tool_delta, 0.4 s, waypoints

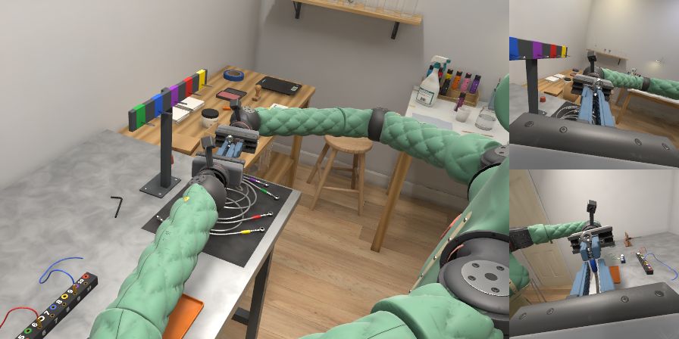R 0 553 953, -18 0 -98, -98 0 18, 16. L -3 527 940, 18 0 98, 98 0 -18, 8. Camera 1611, 6 52 85, 99 -12 0

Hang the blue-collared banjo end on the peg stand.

R499500497500500500518 L500500500500500500492
